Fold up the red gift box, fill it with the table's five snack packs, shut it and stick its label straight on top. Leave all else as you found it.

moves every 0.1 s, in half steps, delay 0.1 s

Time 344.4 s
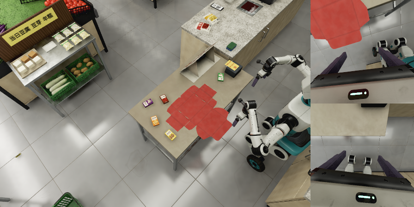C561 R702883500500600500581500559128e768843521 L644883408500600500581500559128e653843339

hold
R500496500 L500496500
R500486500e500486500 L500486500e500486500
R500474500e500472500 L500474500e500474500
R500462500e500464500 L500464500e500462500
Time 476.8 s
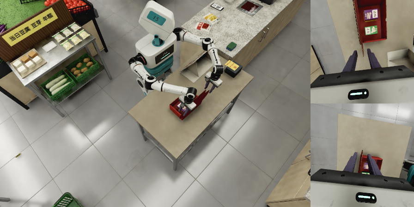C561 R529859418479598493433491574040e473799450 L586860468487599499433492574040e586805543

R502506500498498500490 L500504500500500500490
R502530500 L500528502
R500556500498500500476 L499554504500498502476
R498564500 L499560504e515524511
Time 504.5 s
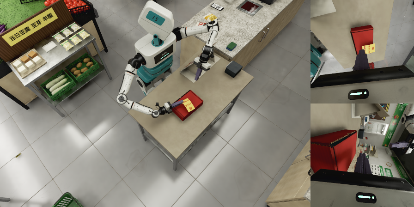C561 R532883459586511550509401506000e408852450 L560847483477593470566492425000e598793574

R495544507497496505500 L455586436508502498500e470522413
R495540505492498512500 L455586436508502498500e463526412
R495534505491498516500 L455586436507500496500
R495528505491500514500 L455586436507500496500
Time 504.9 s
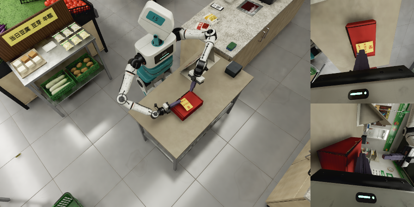C561 R529892462583516554513401509000e408854451 L550866469479595478565497424000e591798554

R497518503494500510500 L457588436507500496500
R498506500 L460580441507502496500
L475548463
L491516488
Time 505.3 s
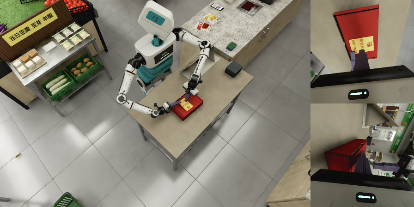C561 R529896463581524553520403513000e408852450 L540884456481597485564500423000e579808536

R500500500498500500500 L502500498
hold
L502502500
L500528500
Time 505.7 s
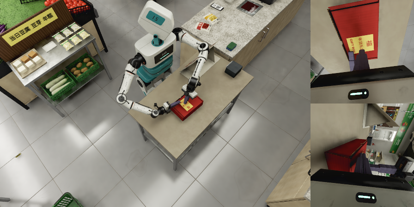C561 R529896463581524553520403514000e408852450 L539887454481597484564500423000e577809534

R500500500500500500514 L498556502
L498558500e499524496
L498542500
L500522500
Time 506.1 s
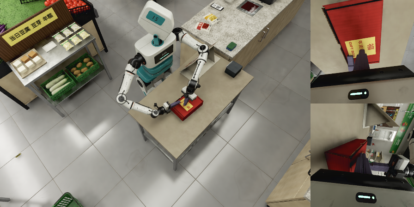C561 R529896463581524553520403513000e408852450 L539896454481597484564500423000e577814533

R500496500 L500514502
R498498498 L502508500
R498496500 L502510500
R500496500
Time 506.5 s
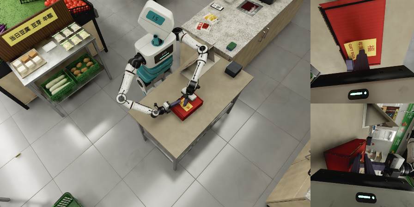C561 R529895463581524553520403514014e408851450 L539898454481597484564500423000e577815533

R500496498
R490496490
R478496485
R466496477
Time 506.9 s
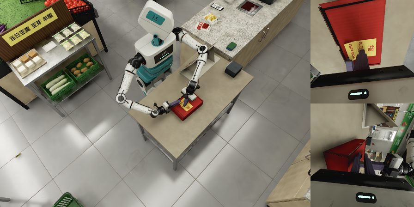C561 R528894463581524553520403514014e407851450 L539898454481597484564500423000e577815533

R461494474
R475496481
hold
hold
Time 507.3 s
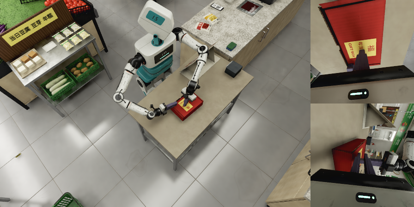C561 R521893458581524553520403514014e403848451 L539898454481597484564500423000e577815533

hold
hold
R481486482500500500509 L505496495
R461472466500500500522 L511484485500502500500
R454464461 L522482470500502500500
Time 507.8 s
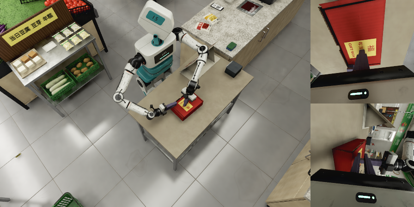C561 R519892457581524553520403513014e402847451 L539898454482597484564500423000e577815533

R457458465500500500539 L530494462
R462454468 L522512472
R465450471502500500530 L508522490
R467448473 L502516500
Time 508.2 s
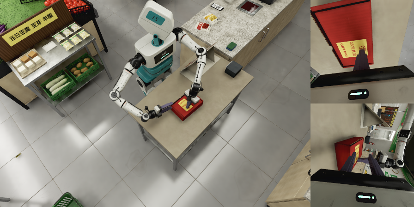C561 R510883449581525553521403514053e396841452 L544897448481597485563501423000e573818530

R469450474 L500506500
R481470482 L497494505
L491482512
L476482528e519470518
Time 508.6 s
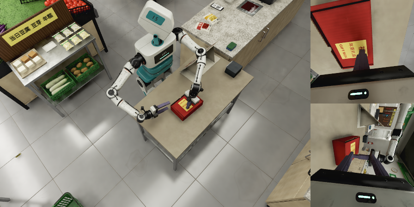C561 R503873444581524553520403513070e392836453 L544898448481597485563500423000e574818530

R500500502e502494498 L462494548e523470521
L455502555e524474523
L457504553
L470516538
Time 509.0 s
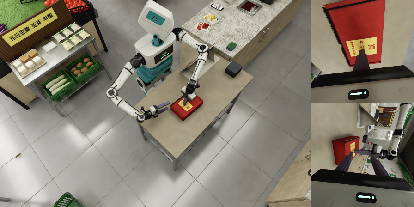C561 R503873443581524553520403513070e392835453 L537896457482597484564499423000e578812534

L484526518
L494522508
L498506502
L498490502
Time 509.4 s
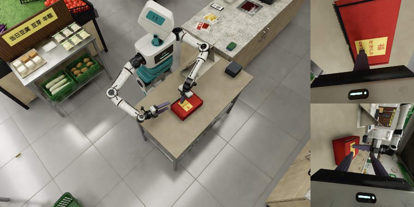C561 R503873444581524553520403513070e393835453 L532898462482597484564499423000e580812536

L499468506502500502535
L513432520
L527408539500500500540e532442548
L534398550500500500540e534438558
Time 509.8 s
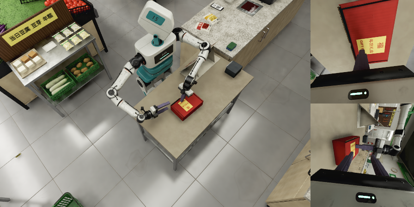C561 R503873443581524553520403513070e393835453 L533891464481597485564500423001e582808538

L529404547500500500540e527448553
L519442529502502500529
L507480511
hold
